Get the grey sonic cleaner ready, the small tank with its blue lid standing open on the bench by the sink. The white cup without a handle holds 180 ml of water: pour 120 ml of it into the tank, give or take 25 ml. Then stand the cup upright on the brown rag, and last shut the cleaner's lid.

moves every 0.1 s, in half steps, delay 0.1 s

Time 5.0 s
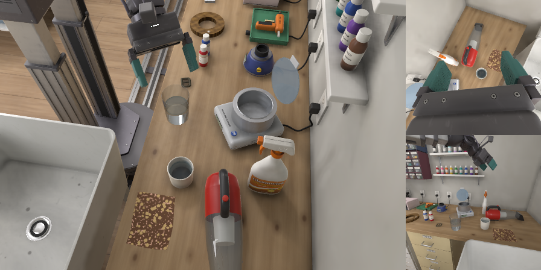C557 R486620365532562428409500459094e456590421

R500560500499500499500e502550496
R500560500e502550496
R500556500e501548499
R500556500e501550499
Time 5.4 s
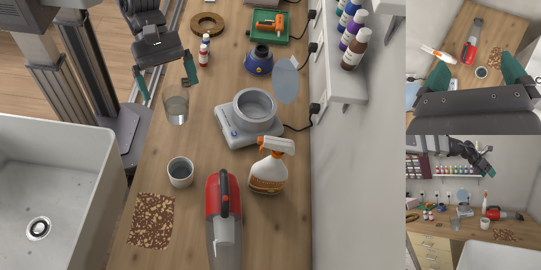C557 R486632365532563429409500459094e456600420

R500556500e500548500
R500558500e501548499
R500558500e501548499
R500558500e501548499
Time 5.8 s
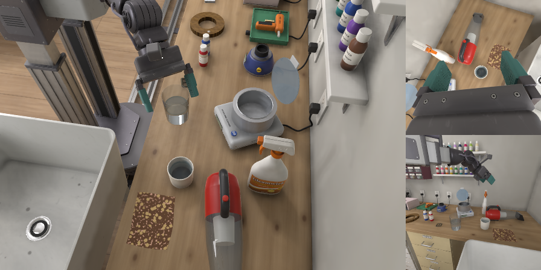C557 R486640365532563429409500459094e456610420

R500558500e501548499
R500558500e501548499
R500554500e500548500
R500556500e500548500
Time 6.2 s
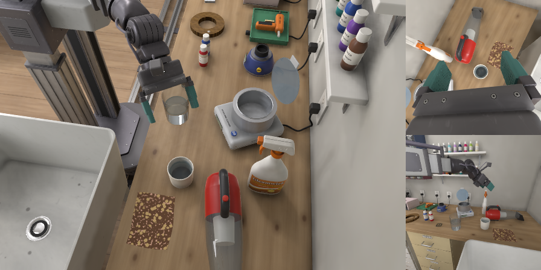C557 R486651365532563429409500459094e456620420

R500556500e501548499
R500558500e501548499
R500558500e501550499
R500554500e500548500
